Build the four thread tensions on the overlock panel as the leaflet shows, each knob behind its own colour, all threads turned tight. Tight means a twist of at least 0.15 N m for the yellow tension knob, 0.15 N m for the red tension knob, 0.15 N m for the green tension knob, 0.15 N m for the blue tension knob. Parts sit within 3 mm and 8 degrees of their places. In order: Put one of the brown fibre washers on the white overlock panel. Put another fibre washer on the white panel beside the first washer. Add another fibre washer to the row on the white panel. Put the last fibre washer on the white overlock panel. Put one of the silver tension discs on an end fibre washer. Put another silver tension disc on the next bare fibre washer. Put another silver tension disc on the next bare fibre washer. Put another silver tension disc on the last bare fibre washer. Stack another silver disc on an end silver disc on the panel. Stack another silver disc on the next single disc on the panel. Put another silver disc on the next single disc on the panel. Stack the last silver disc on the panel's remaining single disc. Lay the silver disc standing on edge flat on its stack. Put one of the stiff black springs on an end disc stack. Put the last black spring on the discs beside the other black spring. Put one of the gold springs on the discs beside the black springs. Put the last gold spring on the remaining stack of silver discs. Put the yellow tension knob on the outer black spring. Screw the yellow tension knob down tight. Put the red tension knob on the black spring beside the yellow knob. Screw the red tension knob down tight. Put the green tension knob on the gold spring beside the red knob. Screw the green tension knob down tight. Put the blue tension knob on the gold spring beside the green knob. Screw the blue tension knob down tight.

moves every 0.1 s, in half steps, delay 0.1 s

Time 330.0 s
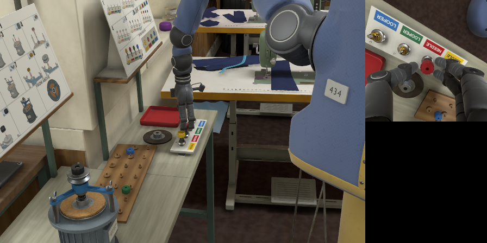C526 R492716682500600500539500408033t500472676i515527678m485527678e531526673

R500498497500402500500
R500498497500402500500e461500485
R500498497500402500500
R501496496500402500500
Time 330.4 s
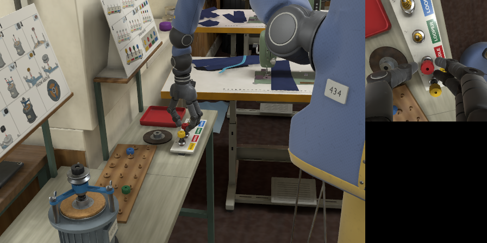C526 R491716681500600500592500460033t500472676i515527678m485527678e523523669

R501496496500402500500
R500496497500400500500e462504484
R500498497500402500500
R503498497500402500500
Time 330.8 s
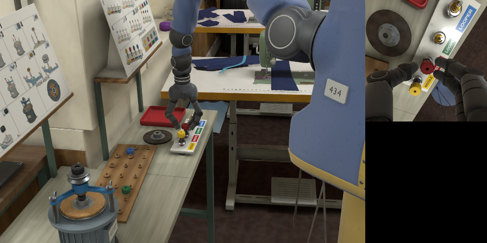C526 R491716681500600500597500525033t500472676i515527678m485527678e517522665

R503498497500400500500
R503498497500402500500e465508484
R503496497499402499500
R503496500499404499500
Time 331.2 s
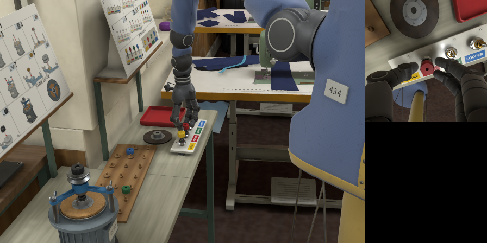C526 R492717681500600501552499585033t500472676i515527678m485527678e509521660

R503496500500436500500
R501498499499476501500
hold
Rt500502500i500498500m500497500
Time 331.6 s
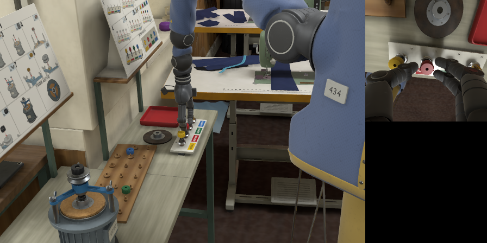C526 R492716681500600500516500599033t500472676i515527678m485527678e504521657

Rt500505500i500495500m500494500
hold
Rt500505500i500495500m500494500
Rt500499500i500495500m500494500
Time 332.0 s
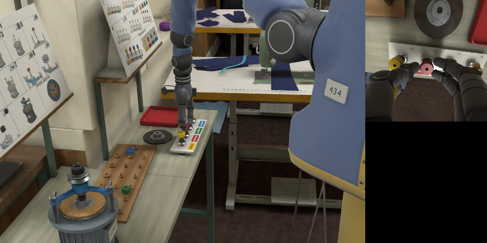C526 R492716681500600500517500599024t500476677i515523678m485522678e504521657

Rt500499500i500495500m500499500
Ri500495500
Rt500501500i500499500m500498499
Rt500508497i500495498m500492497
Rt500517494i500489496m500485495
R501498499500502500500t500520492i500486494m500483494
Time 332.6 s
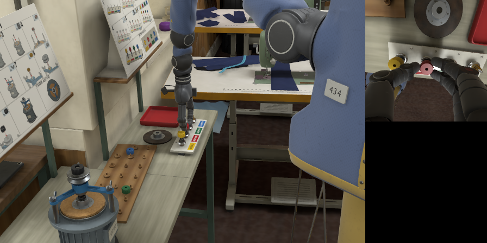C526 R492716681500600500517500599020t500476676i515519678m485519678e504521657

R501496499500532500500t500516494i500488495m500486495
R501496499501572501500e525508523
R501496499501592501500t500518493i500487495m500485494
R501496499500596500500t500520492i500485495m500483494
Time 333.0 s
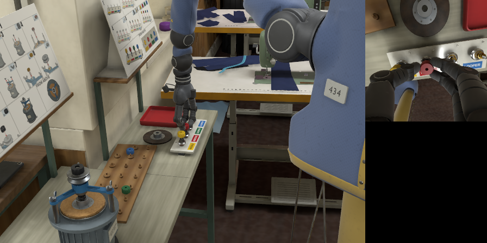C526 R492717681500600500558500581018t500478676i515518677m485518678e509521660

R499496499500596500500t500523490i500483493m500481492
R499496499500596500500e535512527
R499496499501596501500
R500496500501596501500
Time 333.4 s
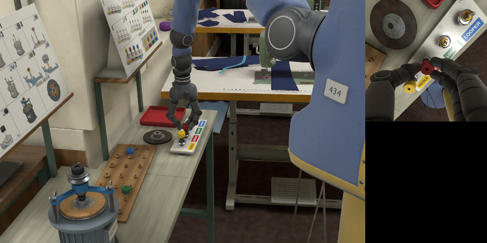C526 R492717681500600500596500529017t500478676i515518678m485519678e515522664

R500496500500596500500
R500496500500598500500
R500496500501596501500e535518527
R500496500501596501500
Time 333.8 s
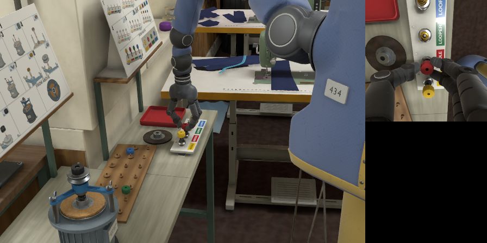C526 R492717682500600500586500449017t500478676i515518678m485519678e525524670

R500496500500596500500
R500496500500596500500
R500496500501596501500e535522525
R500496500501596501500
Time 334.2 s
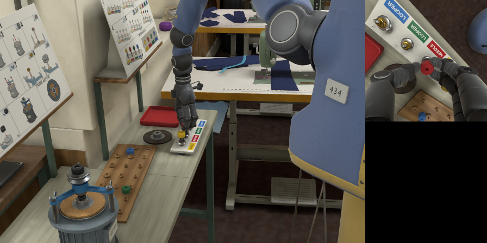C526 R492717682500600500529500404017t500478676i515518678m485519678e533526674

R500496500501598501500
R500496500501596499500
R500496500500596500500e529526522
R500496500501596501500
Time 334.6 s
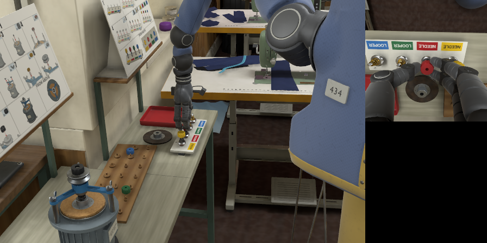C526 R492717682500600499456499410017t500478676i515518678m485518678e541530678

R501496501503594500500e532528522
R500496500501586499500
R500496500500576500500
R500496500500570500500
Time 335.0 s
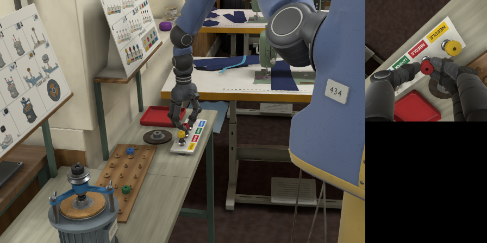C526 R492717681500600500413500450017t500478676i515518678m485518678e547533681

R500496500503568500500
R501496501503566500500
R501496501500568500500e522526514
R503496500500568500500
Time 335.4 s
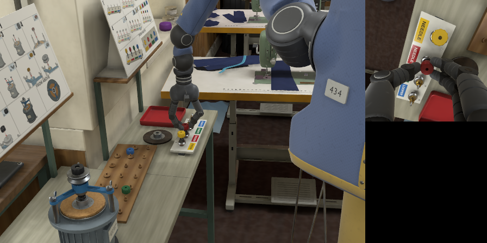C526 R492717681500600500400500500017t500478676i515518677m485518678e553536684

R503496500501566499500
R503496500501544499500
R501496501500518500500
hold
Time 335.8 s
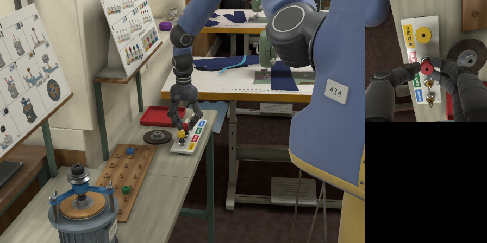C526 R492717681500600500408500539017t500478676i515517677m485518678e558540686

hold
R503496500501498499500t500513495i500490496m500488496
R503496500501496499500t500502499i500498499m500498499
R503496503501484499500t500499500i500501500m500501500
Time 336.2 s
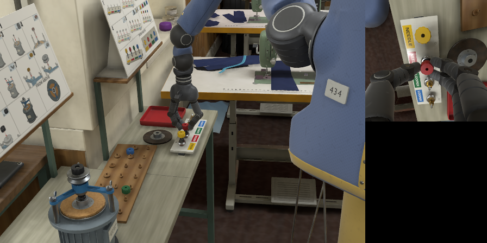C526 R492717681500600500408500539018t500478676i515518677m485519678e558540686

R503496503500466500500t500498500i500502500m500502500
R503496503500440500500t500497500i500503500m500503500e476494495
R501496501500416500500t500495500i500506500m500507500
R500498500500406500500t500496500i500506500
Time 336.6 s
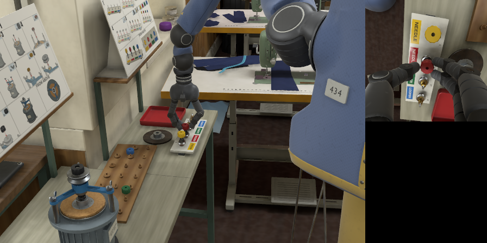C526 R492716682500600500400500505025t500474676i515522678m485522678e556538685

R500498500501404499500t500498500i500506500
R499496499501404499500i500503500e456486484
R497496497500402500500i500501500
R499496499500400500500i500499500
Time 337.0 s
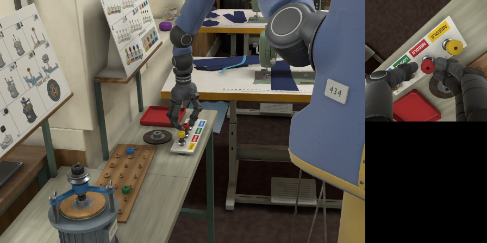C526 R492716682500600500423500436034t500471676i515528678m485527678e547533681

R500498497500400500500
R500498497500402500500
R499496499500400500500e458496485
R499496496500400500500
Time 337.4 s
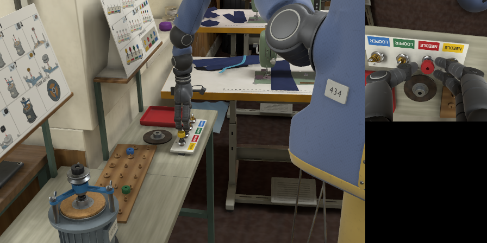C526 R492716682500600500499500400033t500471676i515527678m485527678e536527676

R500498497500400500500
R500498497500402500500
R497496497500402500500e459498484
R499496496500412500500
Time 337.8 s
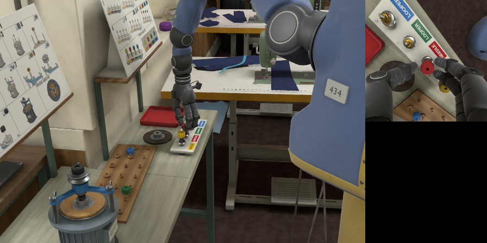C526 R492716682500600500562500421033t500471676i515527678m485527678e529525672

R501498496500448500500
R501498499500484500500
hold
Rt500504500i500495500m500495500
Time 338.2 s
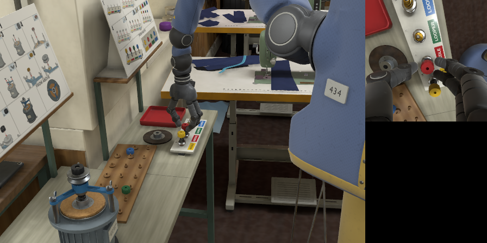C526 R491716682500600500584500446033t500471676i515527678m485527678e525524670

hold
Rt500504500i500495500m500495500
Rt500504500i500495500m500495500
Rt500504500i500495500m500495500
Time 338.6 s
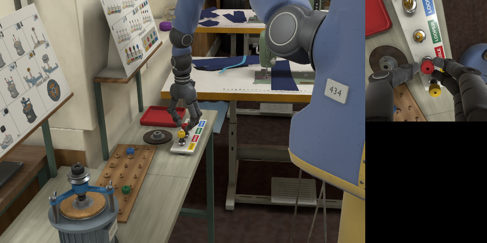C526 R491716682500600500584500445023t500476676i515522678m485522678e525524670

Rt500504501i500500499m500499500
Rt500504499i500496499m500496499
Rt500512495i500489496m500489496
Rt500520490i500481493m500481492
Rt500522490i500481493m500480492
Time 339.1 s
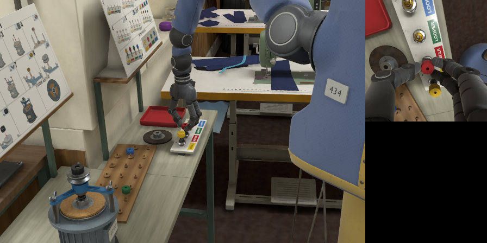C526 R491716682500600500584500445019t500479676i515521678m485520678e525524670

R501496499500508500500i500480492
R501496499500546500500i500481493
R501496499501584501500
R503496500501598501500e538522527
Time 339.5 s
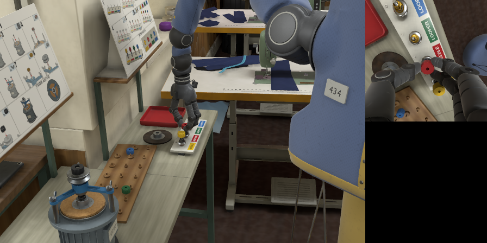C526 R491716682500600500561500421017t500480676i515520678m485520678e528525672

R503496500500600500500
R503496500500600500500
R501496499501600501500
R501496499501602501500e538526525
